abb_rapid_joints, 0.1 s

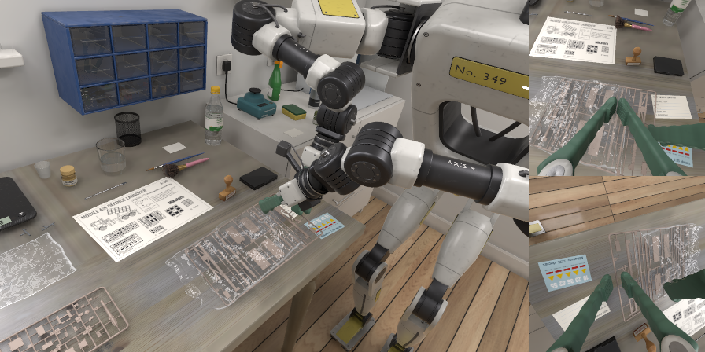R joints 120 40 -108 139 -78 -32 104, 441 -243 89, 30 3 -95, 95 -13 30, 17. L joints 104 -11 -83 64 -54 -4 -116, 535 -283 120, -3 -64 -77, -100 4 0, 1. Torso joints 392. Camera 1053 112 630, -65 -52 -55, -68 72 12
T_ROB_R: MoveAbsJ [120.5,40.5,-107.8,138.8,-78.5,-32.2,104.0], vmax, fine, tool0;
T_ROB_R: g_MoveTo 16.5;
T_ROB_L: MoveAbsJ [104.1,-11.0,-83.0,64.2,-53.9,-4.2,-116.0], vmax, fine, tool0;
T_ROB_L: g_MoveTo 1.3;
Set_torso [392.1];

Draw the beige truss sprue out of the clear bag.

T_ROB_R: MoveAbsJ [121.3,40.2,-110.9,137.5,-75.2,-33.3,102.2], vmax, fine, tool0;
T_ROB_L: g_MoveTo 0.0;
